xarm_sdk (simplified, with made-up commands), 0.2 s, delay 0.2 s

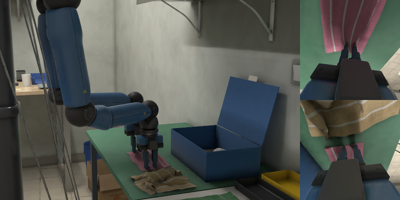R 416 -43 816, 4 0 -100, -100 -1 -4, 24. L 422 168 817, 3 0 -100, -100 0 -3, 15. Base. Camera -41 -1387 1334, 31 93 -18, 95 -32 0
right.set_servo_cartesian([415.7, -42.6, 816.1, -177.8, 0.2, -89.7])
right.set_gripper_position(220)
left.set_servo_cartesian([421.7, 168.4, 816.7, -178.0, 0.1, -89.9])
left.set_gripper_position(136)
base.move(0.0, 0.0, 0.0)

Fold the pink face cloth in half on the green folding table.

right.set_servo_cartesian([408.7, -42.5, 815.8, -177.8, 0.2, -89.6])
right.set_gripper_position(364)
left.set_servo_cartesian([414.7, 168.6, 816.3, -178.0, 0.2, -89.9])
left.set_gripper_position(365)
base.move(0.0, 0.1, 0.0)
